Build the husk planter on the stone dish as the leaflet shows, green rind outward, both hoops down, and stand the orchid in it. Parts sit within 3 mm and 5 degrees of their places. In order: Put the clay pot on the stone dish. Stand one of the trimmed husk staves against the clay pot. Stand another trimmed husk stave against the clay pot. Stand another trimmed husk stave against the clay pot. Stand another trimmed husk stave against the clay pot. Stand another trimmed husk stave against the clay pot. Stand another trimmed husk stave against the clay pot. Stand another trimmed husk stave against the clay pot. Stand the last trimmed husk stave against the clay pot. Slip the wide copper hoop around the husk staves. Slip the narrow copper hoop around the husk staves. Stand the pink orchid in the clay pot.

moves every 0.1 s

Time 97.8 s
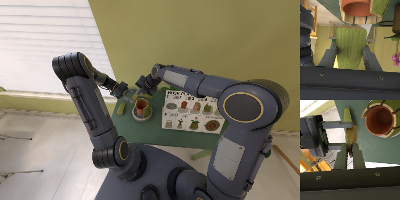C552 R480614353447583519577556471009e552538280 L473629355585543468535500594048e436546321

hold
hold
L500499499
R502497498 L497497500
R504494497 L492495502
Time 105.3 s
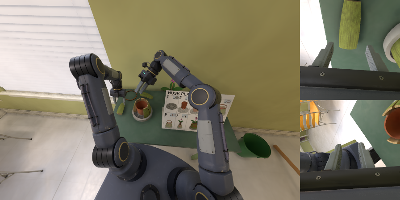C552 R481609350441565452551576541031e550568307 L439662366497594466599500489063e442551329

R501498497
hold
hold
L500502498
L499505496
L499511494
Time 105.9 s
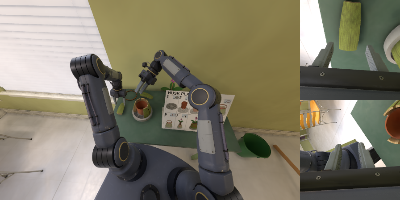C552 R481609350441565452551576541031e550568307 L439663366497594466599500489063e442552330

L499515492501501501500
L499520491
L499522490
L499521491
L499516493
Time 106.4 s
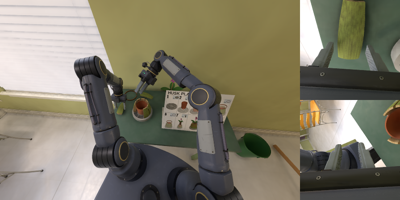C552 R481609350441565452551576541031e550568307 L438673362496594467599500488063e442556333

L499511495
L500506496500500500478
L501502497
hold
hold
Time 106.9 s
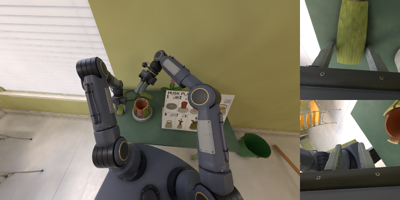C552 R481609350441565452551576541031e550568307 L438677360496594466599500488062e442557334

hold
hold
L500498499
R501498498 L500495499
L501489500500500500490
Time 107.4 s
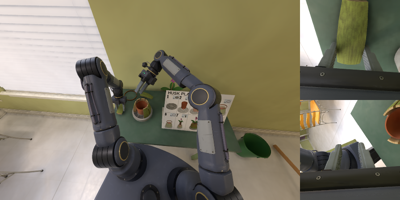C552 R481608350441565452551576541031e550568307 L437676360496594467599500488048e442557334

L502480500
R501499499 L503473499501501499500
R501498499 L506467496504504496500
L511464492508508492500
L517465486512512489500
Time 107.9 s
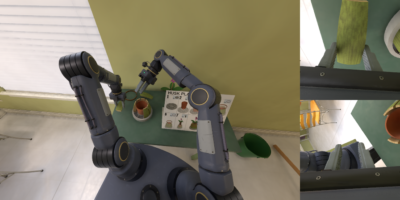C552 R481608350441565452551576541031e550568307 L441661359501597474598494480048e439547323

R501499498 L520467481515514488500
L523469478517516487500
L525469477519518487500
L525470477519518488500
L525468477521518488500
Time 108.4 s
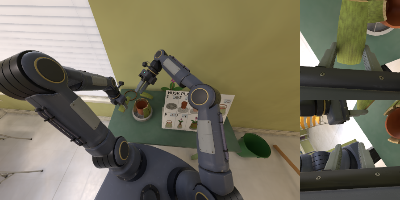C552 R481608350441565452551576541031e550568307 L453645348519598503584485448048e433532295

L525468477522518490500
L524469477522517491500
L522471479520516493500
L518476483517512495500
L513483488512509497500
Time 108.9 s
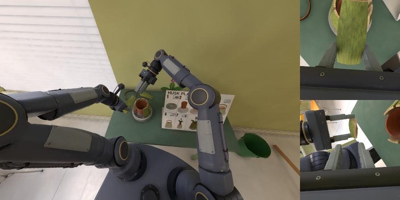C552 R481608350441565452551576541031e550569308 L464631338536589529566498425048e433529264

L509489492508506498500
hold
L502498498
hold
hold
R499500497
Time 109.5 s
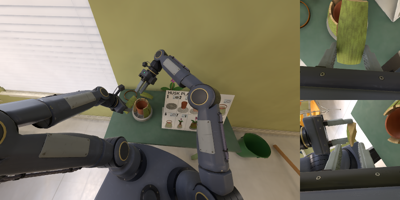C552 R481608350441565452551576541031e550569308 L465629337538587532563501422048e432529258

R498503496
R495506494
R493509492
R490511490500500501500
R489512489
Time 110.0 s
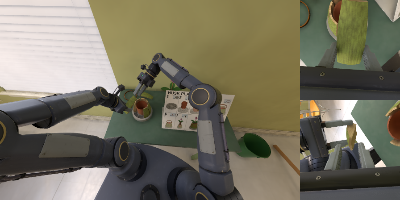C552 R478612348441565452550576541031e550568307 L465629337538587532563501422048e432529258

R491510491
R493508492
R495505494
R497503496500501500469
R499500498
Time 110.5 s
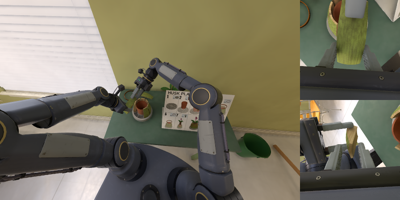C552 R474616345441565452550576541031e550567307 L465629337538587532563501422048e432529258

R501500498500500500500
hold
hold
hold
L500499499500500500515
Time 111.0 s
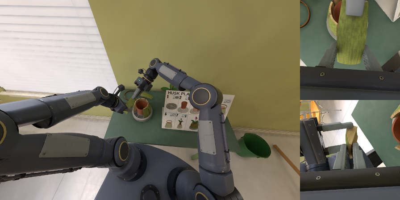C552 R474616345441565452550576541010e550567307 L465629337538587532563501422048e432529258

hold
hold
L501499498
R501498499 L501498498
R502497500 L499495497
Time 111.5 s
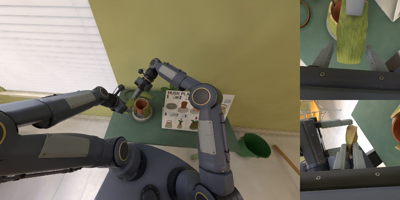C552 R474616345441565452550576541010e550567307 L465629337538587532563501422063e432529258

R504495501 L497491496
R506492504 L494484493
R508489506501500499500 L492478491
R503490503504501495500 L491477490
R496492500507501491500 L491479491
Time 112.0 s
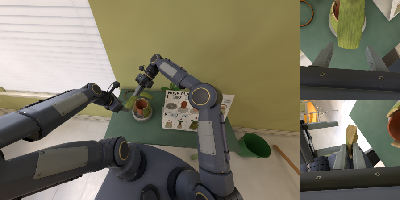C552 R476612347443569455554572543010e549566306 L461620334538587532563501422063e434531247

R486502495511502485500 L493486494
R481513492514503480500 L495492498
R481524491517503477500 L492495502
R485532493518503476500 L486495506499500502500
R491536497517503479500 L480496510495500506500
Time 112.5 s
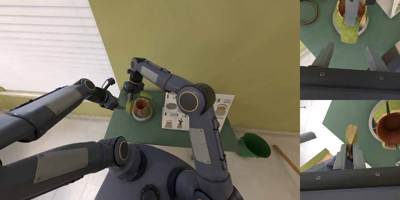C552 R467623344473594479577534554010e535557298 L455616335537588531563501422063e434532245

R497536500514503483500 L475497512491500510500
R505532504509502489500 L473498512487500515500
R509528506505501494500 L473499509485500518500
R512523507 L476500507485500519500
R511519506 L480500505486500517500
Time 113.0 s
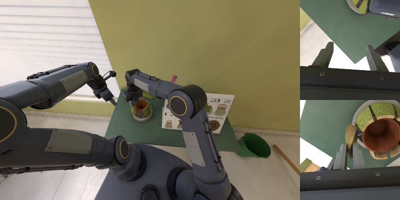C552 R470638347487599491582516555010e527557295 L442616340510599508563500422063e435528261

R508513504 L486500503490500512500
R506508502 L491499501494500508500
L496499499
L500499499
hold
hold
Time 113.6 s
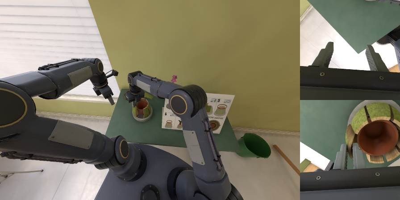C552 R472641348486599491582517555010e528559297 L439616341501600500563500422063e434528268

hold
R501500500
R502502500
R503503501
R503504501
R502504501
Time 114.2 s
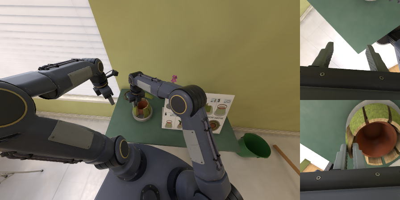C552 R473643349486599491582517555010e529560298 L439616341501600500563500422063e434528268

R501505500
R501505499
R501505499
R501505499
R501505499
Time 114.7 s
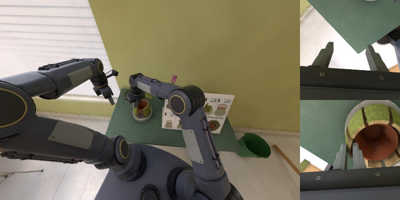C552 R473646349486599490582517555010e528561298 L439616341501600500563500422063e434528268

R501505498
R500505498
R500505498
R500504499
R501503499
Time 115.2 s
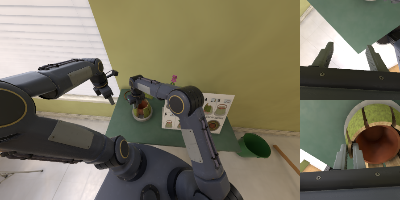C552 R473649349487599490582517555010e528562299 L439616341501600500563500422063e434528268

hold
hold
hold
R500501499501500500513
hold
hold
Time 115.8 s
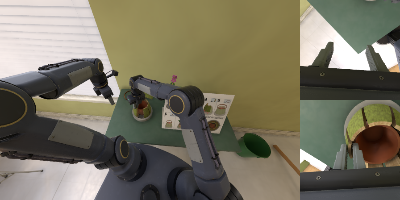C552 R473649349486599491582517555017e528562299 L439616341501600500563500422063e434528268

hold
hold
hold
R501497498
R501494498
R501489499
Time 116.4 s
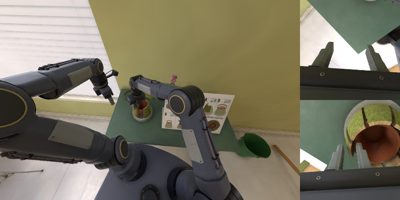C552 R473648349486599491582516555023e528561299 L439616341501600500563500422063e434528268

R501483499
R505478497 L502499500
R513478493 L504499503500501500500
R525481490500500499500 L509499508500504500500
R538487486501500498500 L516499517500507501500
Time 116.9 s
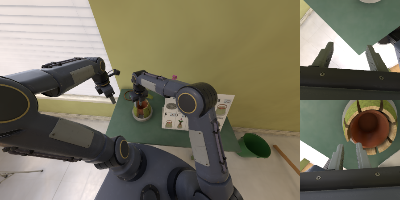C552 R480638347487599492582516555023e533555295 L441616344501600500560500420063e433528271

R547492482502500498500 L523499525500510501500
R552496480501500498500 L530499530500513500500
R555497479501500497500 L536501530500516500500
R556497479501499497500 L539503527500517500500
R554497478502499497500 L539508523501516500500
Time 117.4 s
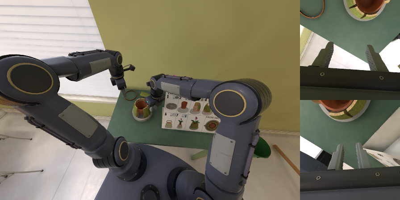C552 R507637337491599495582511556023e550541284 L458617359500600499538499407063e433531288

R556498479 L536516522501516500500
R554498479501500498500 L531524524500516500500
R555499479501501497500 L525531529500517500500
R554499479502500497500 L521534532501517499500
R555499478502500497500 L520536534501517499500
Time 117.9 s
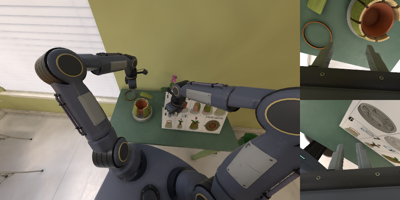C552 R535636326495600498582505557023e565534271 L472632374500600499509499400063e437538310

R555499479501500497500 L520535534501516500500e509529546
R555499479501500497500 L520536535501516500500
R553499480501500498500 L519537536501516500500
R546500482501500498500 L519535534501516500500
R539500485501500498500 L518534533501516500500
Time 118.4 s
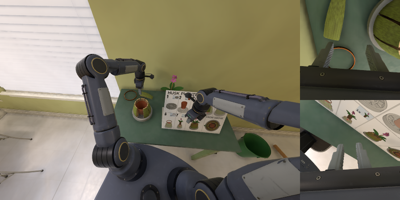C552 R561636316499600500583501556023e576531256 L482651392500600499480499402063e443554332

R526499490 L515530529501514500500
R516499493 L513525524501511500500
R506499496500500499500 L509516516501507500500
L505508509501504500500
hold
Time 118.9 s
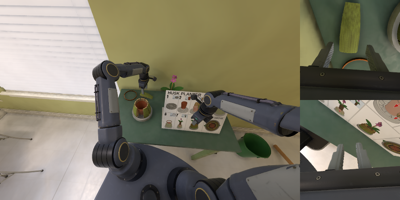C552 R567636314500600501583500556023e578530252 L487661402499600499465499406063e449567342

R500500499 L500500500
hold
L499499499500500500500
hold
hold
hold
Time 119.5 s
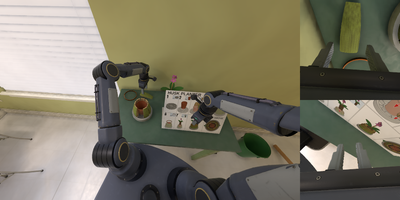C552 R567636314500600501583500556023e578530252 L487661402499600500465499406063e449567342

L501502499
L501506499
L500512499
L500518499
L500522499501500499500
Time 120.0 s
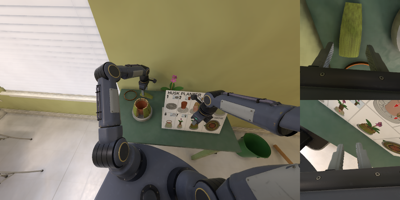C552 R567636314500600501583500556023e578530252 L487667402500600500465499406063e450570344

L500524499
L499522499
L500518499
L500512499
L500507499500501500478
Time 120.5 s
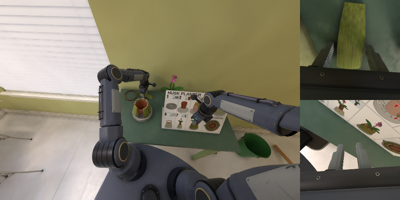C552 R567636314500600501583500556023e578530252 L487676402500600500465500406063e450575346

hold
L500500499500500500500
hold
hold
hold
R499499499 L500498499
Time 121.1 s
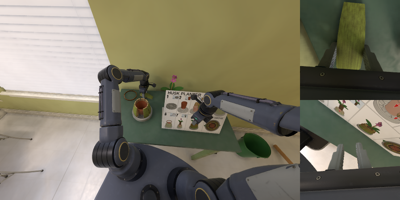C552 R567636314500600501583500556023e578530252 L487677401500600500465500406048e450575347

R497495501500501501500 L500494499500500500490
R493489505500501503509 L500488499
R487480510499503506500 L501479498500500499500
R482471514498504508500 L500469496500499497500
R476462519497506511500 L498460492501496493500
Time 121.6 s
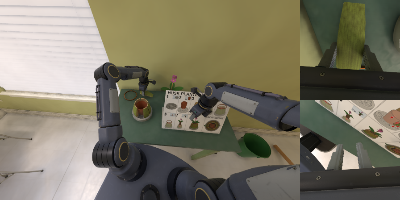C552 R561627319491600499585508552032e578530252 L487667401503600500466501406048e449571344

R472457521497506513500 L496456486502492488500
R470455523497506513500 L496453479502489482500
R469457523497506513500 L495453474500487477500
R467464525496507513500 L494453471499486474500
R465472528495507513500 L493453470498485473500
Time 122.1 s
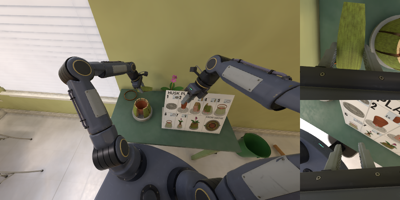C552 R545606332468595495586531541032e577531258 L485644389538592506489511401048e430555328

R460482533495506513500 L491456468497485472500
R458490536495506513500 L490462468496486471500
R456496537495506513500 L488472469495489473500
R456498537495506513500e484520542 L488481471495491477500
R456501537495506513500 L490490477496494484500e479503478
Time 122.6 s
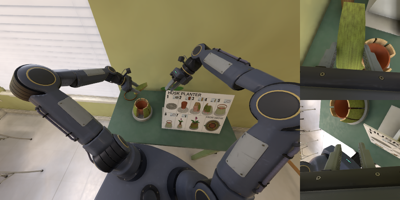C552 R523602351447584491580553528032e572539278 L479629374572569512514502401048e413548306

R456504537494506513500 L494495483498497490500
R458509537494506513500 L498498491499499495500
R459511536494506513500
R463511532495505512500
R467510528495504510500
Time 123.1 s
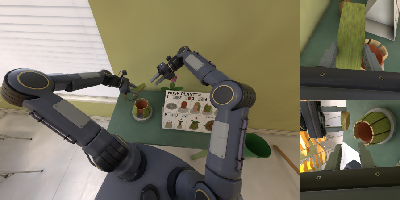C552 R502606369429570487568572515032e563556299 L478628371576564513516500401048e409549302

R477507520497503507500 L500499498
R486505512498503505500
hold
R499500500
hold
R500500499
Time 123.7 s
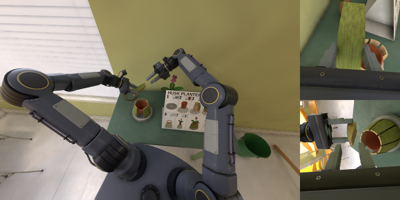C552 R497608374425565488564576510032e559564305 L478628371576564512516500401048e409549302

hold
R499501499
R497502498
R494506497
R491509497
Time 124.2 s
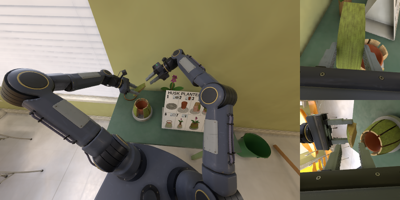C552 R496609374425565488564576510032e559565305 L478628371576564512516500401048e409549302

R488511497
R486512497
R488511497
R491509496
R494505497
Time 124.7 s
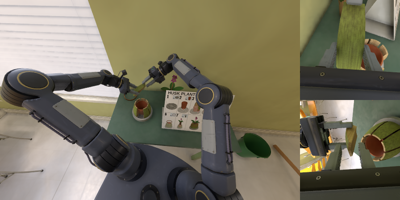C552 R489615373425565488564576510032e556566306 L478628371576564512516500401048e409549302

R496502498500500500468
hold
hold
R501499498
hold
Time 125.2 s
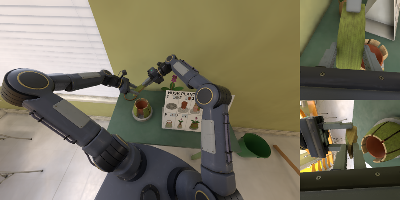C552 R488616373425565488564576510011e556566306 L478628371576564513516500401048e409549302

hold
L501499499500500500515
hold
hold
hold
hold
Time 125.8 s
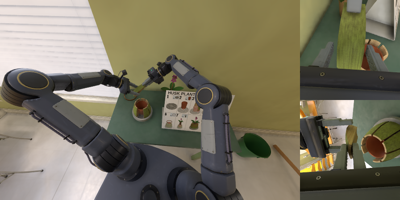C552 R488616373425565488564576510010e556566306 L478628371576564513516500401063e409549302

hold
R501499499 L500499498
R503498499 L497497498
R505495499 L494494497
R509491499501500500500 L488488496
R511489498502499499500 L481485493500500502500
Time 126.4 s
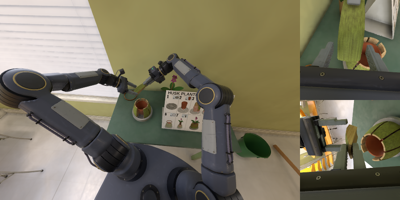C552 R491614373425566488565576511010e557565306 L474625370575564513516500401063e409547299

R510489493504496497500 L475487489499500506500
R505491486507493495500 L471492484498500510500
R497494475511488492500 L469501477497500517500
R489498465514483489500 L469510472496500522500
R485500459515479487500 L468516468495500526500
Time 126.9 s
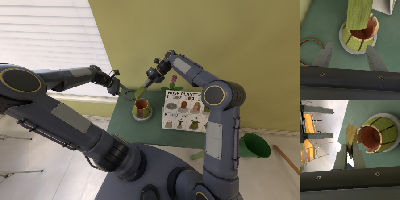C552 R489611363438577487569562537010e556556299 L459626361556583509517500401063e419537289

R483501458515478486500 L468518467495500528500
R483502457514477486500 L468518467495500529500
R484502457513476486500 L469516468495501528500
R484504458511474486500 L471514471496500525500
R486507463509474486500 L476511476497500520500
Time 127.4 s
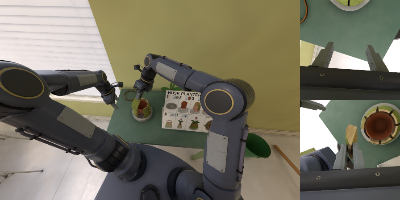C552 R480613342466593485556533576010e546544288 L442634345512599502517500401063e431530281

R490516471507474486500 L484508483497500514500
R495525480506474487500 L491504489498500509500
R500534490504476488500 L496501494499500505500
R503538497503478489500
R504537503501485492500
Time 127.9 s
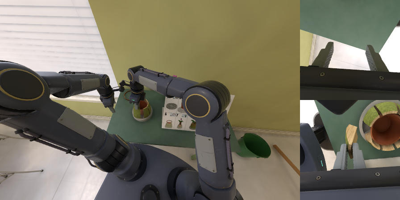C552 R479629335494599484523517596010e535547289 L439636342500600500516500401063e432529280

R504533506501490495500
R503527507
R503522506
R502514504
R501509502
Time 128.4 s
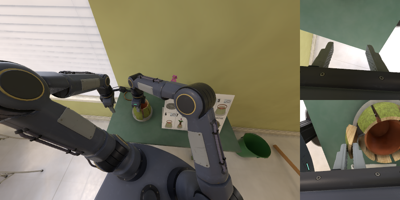C552 R480641339497599484519516597010e531554294 L439636342500600500516500401063e432529280

R500503501
hold
R501499499
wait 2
R501499500
R501500502
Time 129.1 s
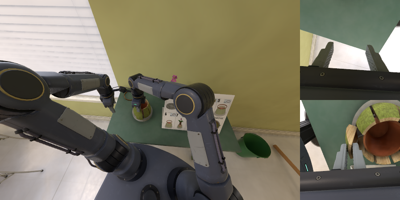C552 R480642339497599484519516597010e531555295 L439636342500600500516500401063e432529280

R502500504
R502500505
R502501505500501501500
R501501504
R501501504
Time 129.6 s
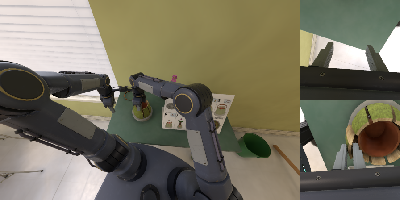C552 R481643342496599484519516597010e531557296 L439636342500600500516500401063e432529280

R502501504
R502502503
R501503502
R501505501500501500500
R501505500
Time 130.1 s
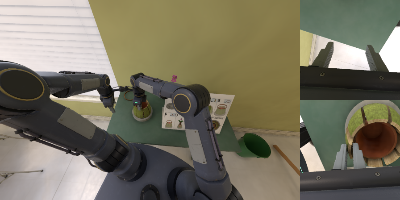C552 R481645344496599484520516597010e531558297 L439636342500600500516500401063e432529280

R501505499
R500505498
R500505498
R500505498
R501505498
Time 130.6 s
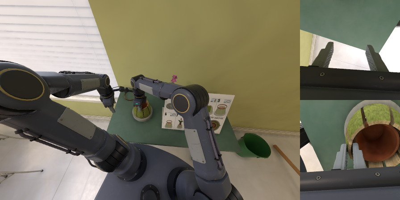C552 R481648344496599484520516597010e531559298 L439636342500600500516500401063e432529280

R501505498
R501504499
R500502499e496502500
Re496501500
hold
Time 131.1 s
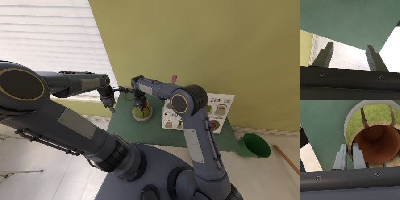C552 R481649344497599484520516597010e530560298 L439636342500600500516500401063e432529280

hold
R501499499
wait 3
R500499498500500500513
hold
hold
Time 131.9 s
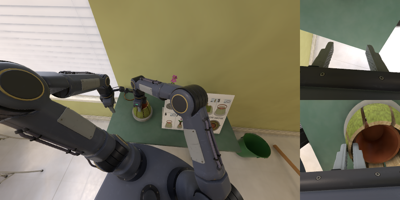C552 R481649344496599484520516597010e530560298 L439636342500600500516500401063e432529280

hold
hold
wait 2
R501498499 L500499497
R501496499 L499499494
R501490498 L498500491
